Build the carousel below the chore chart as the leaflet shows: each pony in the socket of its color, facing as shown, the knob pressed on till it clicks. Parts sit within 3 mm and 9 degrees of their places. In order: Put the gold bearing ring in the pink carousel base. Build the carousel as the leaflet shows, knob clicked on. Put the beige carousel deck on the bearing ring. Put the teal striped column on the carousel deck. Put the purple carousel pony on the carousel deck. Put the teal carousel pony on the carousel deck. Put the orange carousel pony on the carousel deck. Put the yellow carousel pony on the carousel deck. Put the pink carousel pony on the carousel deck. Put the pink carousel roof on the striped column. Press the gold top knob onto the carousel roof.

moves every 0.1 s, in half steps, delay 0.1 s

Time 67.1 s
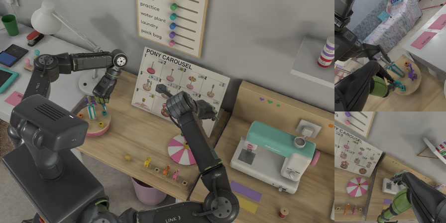C550 R531740429500600500573500568096t515488623i521606624m504606625r487607622l472604602e541719346 L435805506496600498562504578000t515463624i516447626m507456566r490459559l478460553e390744495

L499504498501500504500
hold
hold
hold
hold
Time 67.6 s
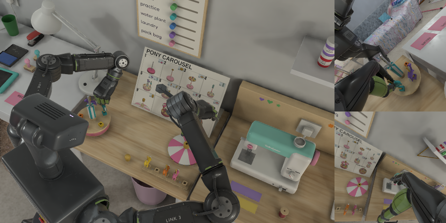C550 R531740429500600500573500568096t515488623i521606624m504606625r487607622l472604602e541719345 L435806506494600498562505578000t515463624i516447626m507456566r490459559l478460553e392744495

L499498498e506494502
L499500498e506488502
L499500498e504494499
L499500498e506494502
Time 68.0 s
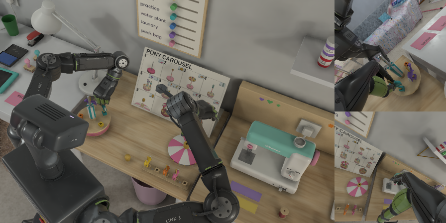C550 R531740429500600500573500568096t515488623i521606624m504606625r487607622l472604602e541719345 L435806506494600498562505578000t515463624i516447626m507456566r490459559l478460553e392743495

hold
L501502498
hold
L499502498
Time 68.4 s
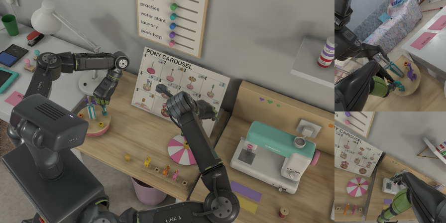C550 R531740429500600500573500568096t515488623i521606624m504606625r487607622l472604602e541719345 L435807506494600498562505578000t515463624i516447626m507456566r490459559l478460553e393742495

L499504498
L499506498
L501506498
L501506498
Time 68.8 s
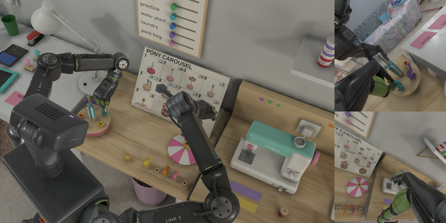C550 R531740429500600500573500568096t515488623i521606624m504606625r487607622l472604602e541719345 L435809506494600498562505578000t515463624i516447626m507456566r490459559l478460553e393743495

L499506498
L499504498
hold
hold
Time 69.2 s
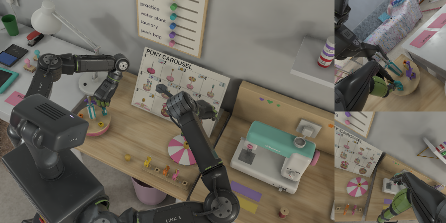C550 R531740429500600500573500568096t515488623i521606624m504606625r487607622l472604602e541719345 L435810506494600498562505578000t515463624i516447626m507456566r490459559l478460553e393743495

hold
Lt500497499i500503499
Lt500501500i500501500
Lt500502500i500498500
Lt500504500i499496500
Lt500507500i498487500m500500502r500500502l500500501
Lt500507500i498484500m500500505r500501504l500500502
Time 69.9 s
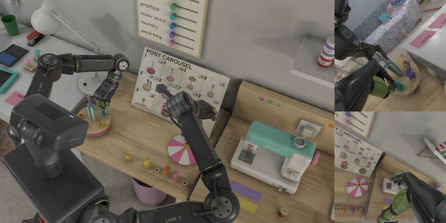C550 R531740429500600500573500568096t515488623i521606624m504606625r487607622l472604602e541719345 L435810506494600498562505578000t515467625i516447626m507456566r490459559l478460553e393743495

Lt500503500i499490499m500500506
Lt500499500i500500499m500500505r500500504l500500502
Lr500500502
Lt500498500r500500502l500500502
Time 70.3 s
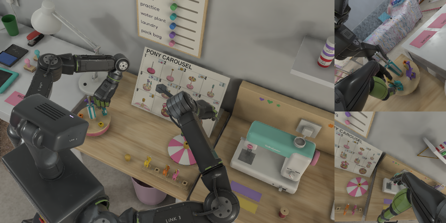C550 R531740429500600500573500568096t515488623i521606624m504606625r487607622l472604602e541719345 L435810506494600498562505578010t515470625i515435626m507456573r490460564l478460556e393743495

L499488498m499500501r500500502
L499470498502500499500l500500502
L499454498505500497500
L499442496505498495500
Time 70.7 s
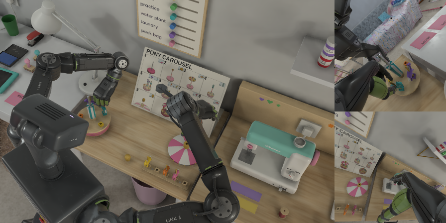C550 R531740429500600500573500568096t515488623i521606624m504606625r487607622l472604602e541719345 L435806506495600499562504578007t515469625i515437626m506456574r490460566l478460558e392742495

L508450486503490497500l501501501
L523470471502478499500
L537488454502464499500e504492499
L550500439501450498500
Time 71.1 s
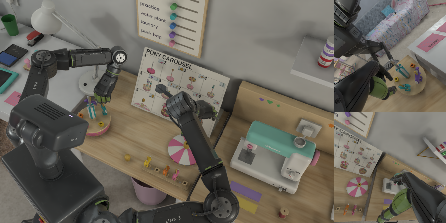C550 R531740429500600500573500568096t515488623i521606624m504606625r487607622l472604602e541719345 L439798502497600502552500585007t515469625i515437626m506456574r490460566l479460559e389739495

L556504430501442498500
L561506428501438498500
L562506426501438498500
L562506424499436498500e496504501
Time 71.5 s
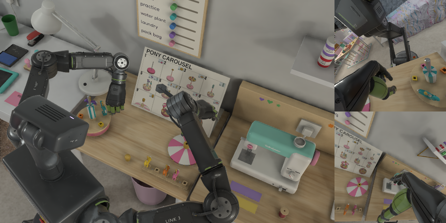C550 R531740429500600500573500568096t515488623i521606624m504606625r487607622l472604602e541720346 L451799487497600502511499599007t515469625i515437626m506456574r490460566l479461559e389739495

L562506426499436498500e494500500
L562508426501436498500e498494499
L560508425501438498500
L562506424501436496500
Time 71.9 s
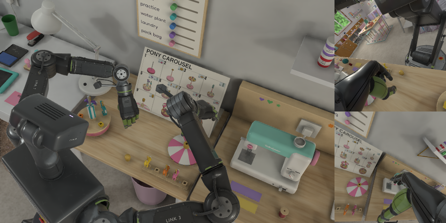C550 R531740429500600500573500568096t515488623i521606624m504606625r487607622l472604602e541719345 L467801469496600500459498591007t515469625i515437626m506456574r490460566l479461559e389739495

L562506426501436496500
L562506426501436496500e534470497
L558506433501442496500e550454493
L549504441501452496500e557450489
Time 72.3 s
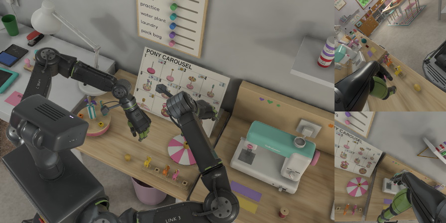C550 R531740429500600500573500568096t515488623i521606624m504606625r487607622l472604602e541719346 L479803456497600500425498567007t515469625i515437626m506456574r490460566l479461559e393736494

L541504447501456496500e556454486
L539504448501458498500e558480487
L539504448501458498500e556518491
L541504449501458498500e554544494
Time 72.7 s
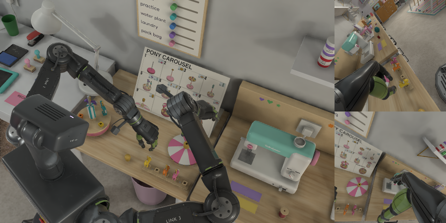C550 R531740428500600500573500568096t515488623i521606624m504606625r487607622l472604602e541719346 L488804444498600500408498539007t515469625i515437626m506456574r490460566l479461559e406727492

L543504448501456498500e564550486
L543504448501454498500
L537502456501460498500
L525500470501472498500
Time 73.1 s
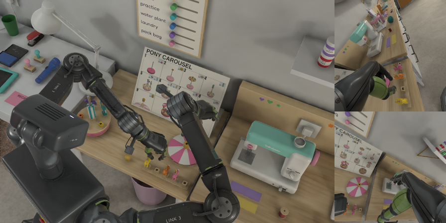C550 R531740429500600500573500568096t515488623i521606624m504606625r487607622l472604602e541719345 L498805433499600500400499507007t515469625i515437626m506456574r490460566l479461559e420736489

L513498483501486498500
hold
L498498499
hold
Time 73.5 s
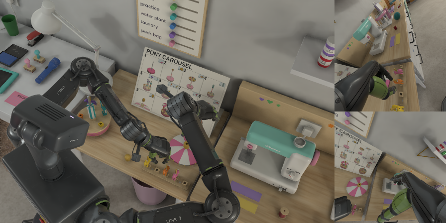C550 R531740428500600500573500568096t515488623i521606624m504606625r487607622l472604602e541719345 L501806430500600500400500498007t515469625i515437626m506456574r490460566l479461559e427738486

hold
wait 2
L496498501500498500500
hold
hold
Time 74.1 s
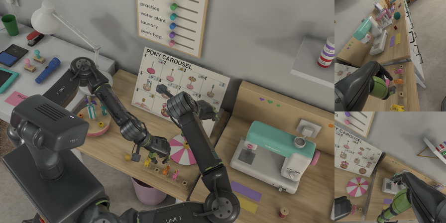C550 R531740428500600500573500568096t515488623i521606624m504606625r487607622l472604602e541719345 L501806430500600500400500497007t515469625i515437626m506456574r490460566l479461559e426738486

L500500500
L510508503
L521518506
L531528508501502498500
L531536507
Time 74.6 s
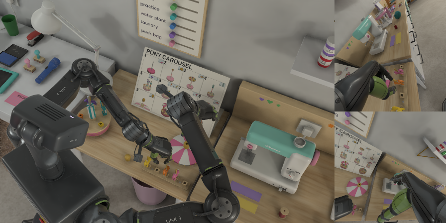C550 R531740428500600500573500568096t515488623i521606624m504606625r487607622l472604602e541719345 L503808431500600500400500497007t515469625i515437626m506456574r490460566l479461559e428740485

L519542505
L506542502e510524492
L498536499
L496528499
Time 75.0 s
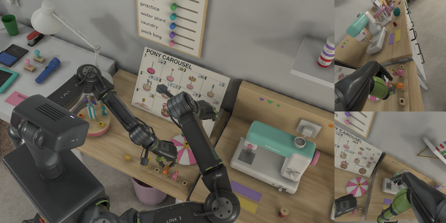C550 R531740428500600500573500568096t515488623i521606624m504606625r487607622l472604602e541719345 L508817432500600500400500498007t515469625i515437626m506456574r490460566l479461559e431746483

L498516499
hold
hold
hold
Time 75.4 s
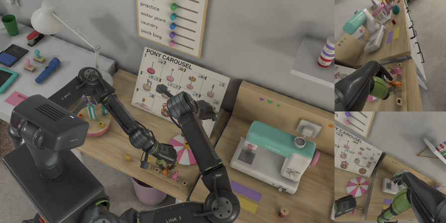C550 R531740428500600500573500568096t515488623i521606624m504606625r487607622l472604602e541719345 L508821432500600500400500498007t515469625i515437626m506456574r490460566l479461559e431749483

Lt500494500i501506500
hold
Li501507500
Lt500495500i500506500
Lt500495500i500506500
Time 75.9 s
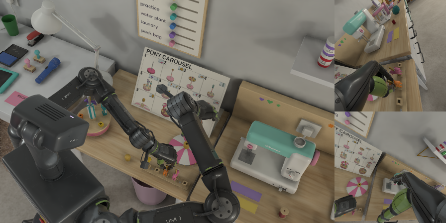C550 R531740428500600500573500568096t515488623i521606624m504606625r487607622l472604602e541719345 L508821432501600500400501498000t515463625i516444626m506456574r490460566l479461559e431749483

Lt500496500i500502499
Lt501495498i501507498r500500499
Lt501494497i501508497m501500497r500500497l500500498
Lt501493497i502509497
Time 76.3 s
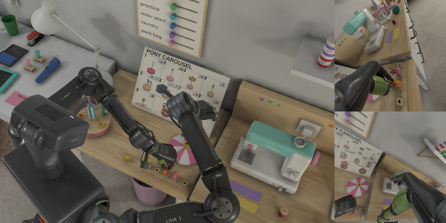C550 R531740428500600500573500568096t515488623i521606624m504606625r487607622l472604602e541719345 L508821432501600500400501498000t515462625i516445626m506456574r490460566l479461559e431749483

Lt501492498i502509498m500500497r500500497l501500497
Li501508498m500500497r500500497
Lm500500497l501499498
hold
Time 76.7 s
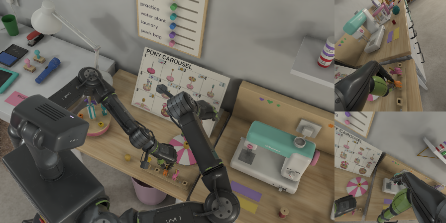C550 R531740428500600500573500568096t515488623i521606624m504606625r487607622l472604602e541719345 L508821432501600500400501498000t515462625i516447626m506456569r490460562l479460556e431749483

Lm500500497r500499498l500499498
L498490499
L498474499
L496458501
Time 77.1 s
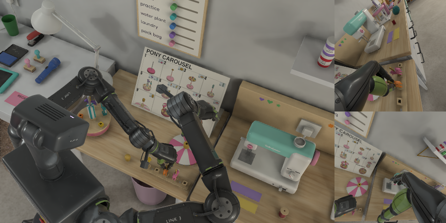C550 R531740428500600500573500568096t515488623i521606624m504606625r487607622l472604602e541719345 L508820432501600500400501498000t515463625i516447626m506456566r490459560l479459554e431748483

L491448504499500502500i501507498r500499499
L477440515499498502500
L457430530500496500500e452446524
L436420543500496500500
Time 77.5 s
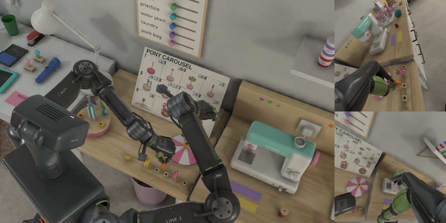C550 R531740428500600500573500568096t515488623i521606624m504606625r487607622l472604602e541719345 L505808435500600500400500497000t515463625i516447626m506456566r490459559l479459554e428741485

L424416550500494500500
L412424555499494502500
L403438558499494502500
L397458559499494502500e368482513
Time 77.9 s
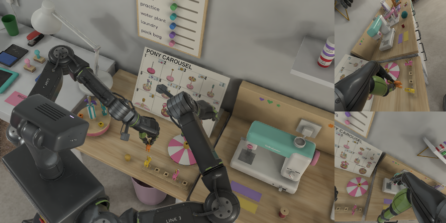C550 R531740428500600500573500568096t515488623i521606624m504606625r487607622l472604602e541719345 L488791446500600500400500493000t515463625i516447626m506456566r490459559l479459554e408730492

L392476560500494500500e354494503
L388490561500494500500
L386496560499494502500
L387500558501494502500
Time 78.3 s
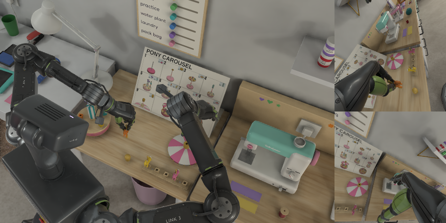C550 R531740429500600500573500568096t515488623i521606624m504606625r487607622l472604602e541719345 L461787461501600500401501487000t515463625i516447626m506456566r490459559l479459554e367731491

L386500560501494502500
L386498560499494502500
L389498559499496502500
L389500559499496502500
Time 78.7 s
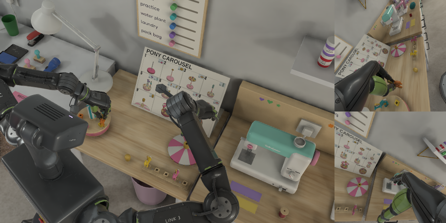C550 R531740429500600500573500568096t515488623i521606624m504606625r487607622l472604602e541719346 L439787472501600500401501483000t515463625i516447626m506456566r490459559l479459554e343740479

L386500560499494502500e415552400
L391506563501494502500e434550407
L398516569501494502500e455538423
L423538570499492502500e474520451
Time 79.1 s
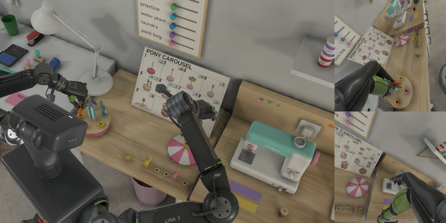C550 R531740429500600500573500568096t515488623i521606624m504606625r487607622l472604602e541719346 L415788486501600500402501479000t515463625i516447626m506456566r490459559l479459554e323751458

L460564570499492502500e494504490
L492568558501494502500e508496517
L508552538e510488524
L512530518502498501500e506488516
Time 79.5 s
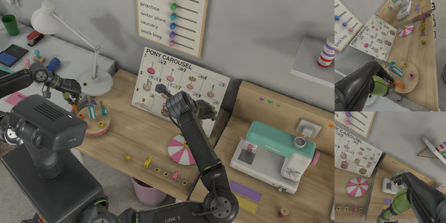C550 R531740429500600500573500568096t515488623i521606624m504606625r487607622l472604602e541719346 L407801499500600500403500474000t515463625i516447626m506456566r490459559l479459554e321753453

Le504498507
hold
hold
hold
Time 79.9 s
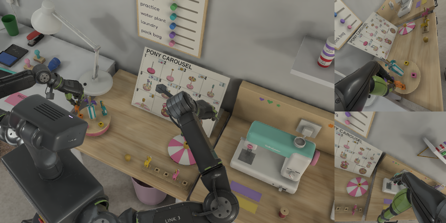C550 R531740429500600500573500568096t515488623i521606624m504606625r487607622l472604602e541719345 L408804501500600500403500474000t515463625i516447626m506456566r490459559l479459554e322752456

hold
Lt502491497i501506498
L504496499
hold
hold
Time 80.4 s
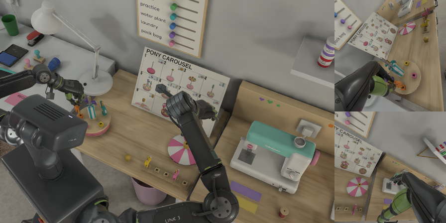C550 R531740429500600500573500568096t515488623i521606624m504606625r487607622l472604602e541719346 L409803501500600500403500474000t515463625i516448626m506456566r490459559l479459554e322752456

L501498496
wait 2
L500504500498500499500
L500510500497500497500
L500510500497502497500
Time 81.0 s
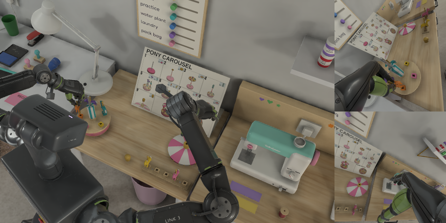C550 R531740429500600500573500568096t515488623i521606624m504606625r487607622l472604602e541719346 L409804501500600500403500474000t515464625i517448626m506456566r490459559l479459554e323752456

L501508498497502497500
L501504498
L501500498
hold
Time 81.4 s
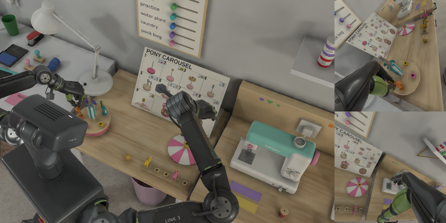C550 R531740429500600500573500568096t515488623i521606624m504606625r487607622l472604602e541719346 L409806501502600497403501475000t515464625i517448626m506456566r490459559l479459554e323752457

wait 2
L501500498
hold
L501502498
hold
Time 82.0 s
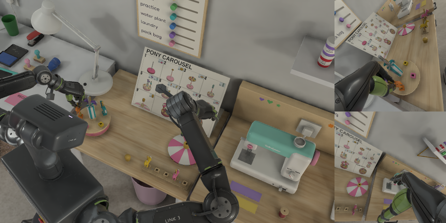C550 R531740429500600500573500568096t515488623i521606624m504606625r487607622l472604602e541719346 L409807501502600497403501475000t515464625i517448626m506456566r490459559l479459554e323752457

L499500498
L499502498
L501502498
L501502498
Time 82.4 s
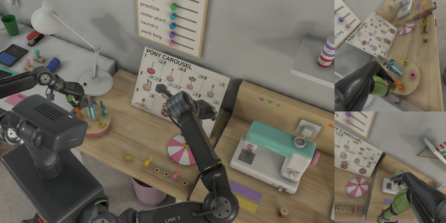C550 R531740429500600500573500568096t515488623i521606624m504606625r487607622l472604602e541719346 L409808501502600497403501475000t515464625i517448626m506456566r490459559l479459554e323752457

L501502498
L501504498
L501506498
L501506498
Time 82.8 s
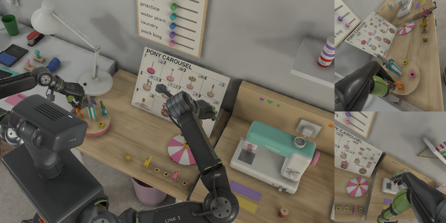C550 R531740429500600500573500568096t515488623i521606624m504606625r487607622l472604602e541719346 L409809501502600497403501475000t515464625i517448626m506456566r490459559l479459554e323752457

L501506498
L501506498
hold
hold
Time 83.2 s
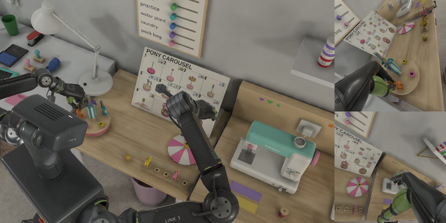C550 R531740429500600500573500568096t515488623i521606624m504606625r487607622l472604602e541719346 L409811501502600497403501475000t515464625i517448626m506456566r490459559l479459554e323751457

hold
Lt500495499i500502500
Lt500499500i500499500
Lt500502500i500498501
Lt500505500i499497500
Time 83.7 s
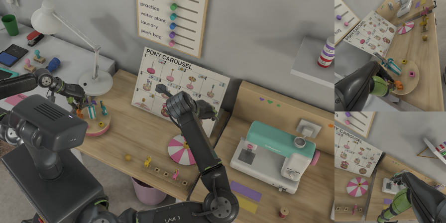C550 R531740429500600500573500568096t515488623i521606624m504606625r487607622l472604602e541719346 L409811501502600497403501475000t515464625i516446626m506456566r490459559l479459554e323751457

Lt500510500i498490500m500500502r500500502l500501501
Lt500507499i499491499m500500505r500501504
Lt500501499i499494499r500501505l500501502
Lm500500505r500501504
